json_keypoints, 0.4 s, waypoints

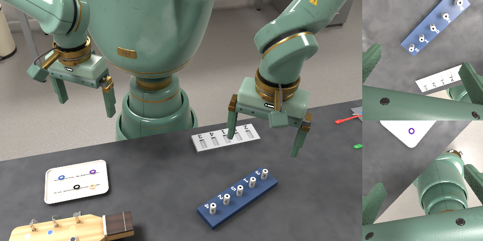R 410 45 174, -1 0 -100, 0 -100 0, 110. L 385 421 185, -1 0 -100, 0 -100 0, 110. Camera 864 448 663, -68 -27 -69, -37 93 0
{"right": {"points": [410.7, 46.0, 294.1, 409.5, 110.5, 173.9, 409.6, -19.5, 174.4]}, "left": {"points": [386.3, 421.9, 304.5, 385.5, 356.5, 184.8, 385.4, 486.5, 184.3]}}

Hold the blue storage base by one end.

{"right": {"points": [409.4, 45.6, 224.5, 409.1, 110.6, 104.5, 409.2, -19.4, 104.5]}, "left": {"points": [384.6, 421.1, 235.2, 384.7, 356.0, 115.2, 384.6, 486.0, 115.2]}}
